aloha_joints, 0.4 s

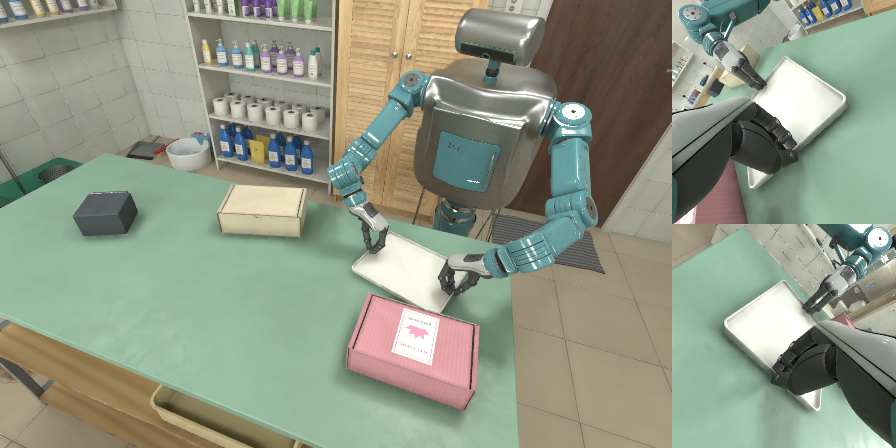R joints 66 14 -29 71 65 -87 -58, 619 -95 800, 9 3 -100, 8 100 4, 0, tips 15 41 124, 21 53 125, 5 53 126. L joints 76 20 -39 54 81 -87 -76, 639 149 802, 9 -4 -99, 8 100 -4, 0, tips 15 -38 124, 22 -51 124, 4 -51 124. Torso joints 179. Base. Camera 1291 202 1465, -66 -41 -63, -55 84 3
[1.322, 0.341, -0.686, 0.951, 1.409, -1.521, -1.322, 0.00, 0.015, -0.038, 0.124, 0.022, -0.051, 0.124, 0.004, -0.051, 0.124, 1.149, 0.237, -0.511, 1.232, 1.132, -1.527, -1.011, 0.00, 0.015, 0.041, 0.124, 0.021, 0.053, 0.125, 0.005, 0.053, 0.126, 0.179, 0.000, 0.000, 0.000]

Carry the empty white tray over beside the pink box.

[1.319, 0.338, -0.687, 0.946, 1.406, -1.516, -1.326, 0.00, 0.015, -0.037, 0.124, 0.022, -0.052, 0.124, 0.004, -0.052, 0.124, 1.147, 0.236, -0.512, 1.227, 1.131, -1.523, -1.016, 0.00, 0.015, 0.039, 0.124, 0.021, 0.054, 0.125, 0.005, 0.054, 0.126, 0.179, 0.000, 0.000, 0.000]
